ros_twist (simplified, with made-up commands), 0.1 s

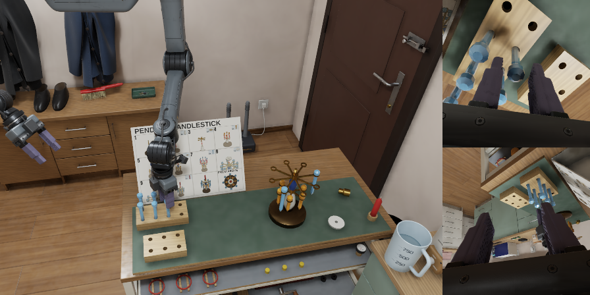R 349 -147 299, 21 57 -79, -94 34 0, 60. L 399 223 125, 4 2 -100, 83 56 5, 34. Base. Camera 1217 373 1016, -78 3 -63, 3 100 2

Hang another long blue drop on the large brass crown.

right_twist: {linear: {x: 0.000, y: 0.000, z: 0.000}, angular: {x: 0.00, y: 0.00, z: 0.00}}
right_gripper: {position: 0.060}
left_twist: {linear: {x: 0.000, y: 0.000, z: -0.005}, angular: {x: 0.00, y: 0.00, z: 0.00}}
left_gripper: {position: 0.010}
cmd_vel: {linear: {x: 0.000, y: 0.000}, angular: {z: 0.00}}
